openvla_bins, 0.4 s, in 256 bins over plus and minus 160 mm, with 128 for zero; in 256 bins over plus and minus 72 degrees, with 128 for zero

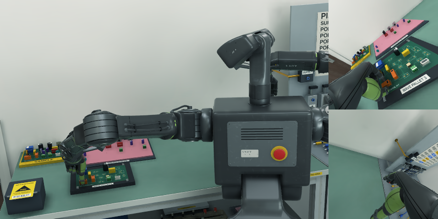R 407 -33 1693, 7 95 30, 40 -30 86, 96, tips 15 -12 123, 21 106 124, 4 106 125, -13 107 122, -28 104 102. L -313 268 1565, 6 93 37, 22 35 -91, 5, tips 15 -33 124, 16 -62 126, 7 -44 69, -10 -41 61, -21 -40 55. Base. Camera 1559, -7 -95 -30

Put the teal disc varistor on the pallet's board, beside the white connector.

128 128 128 128 128 128 255 128 128 128 128 128 128 128 128 128 128 128 128 128 128 128 128 128 128 128 128 128 36 128 129 128 128 127 128 127 128 130 128 129 131 128 128 130 128 128 128
